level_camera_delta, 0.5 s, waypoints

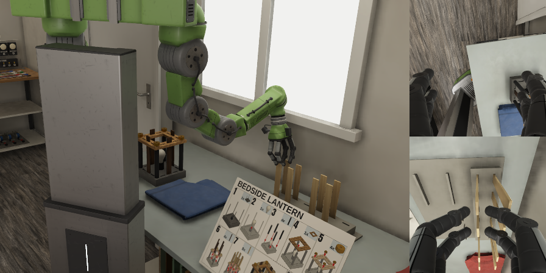R 331 618 1452, 17 97 -19, 77 -1 64, 21, tips 18 -18 146, 18 19 146, -18 18 146, -18 -19 146. L -535 485 1742, 0 100 0, 85 0 52, 126, tips 18 74 147, 18 -74 147, -18 -74 147, -18 74 147. Base. Camera 826, 1 34 94, 100 -4 0

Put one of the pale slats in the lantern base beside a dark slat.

R499509500500500500499t500502500i500498500m500498500r500502500 L500500500 B500500500
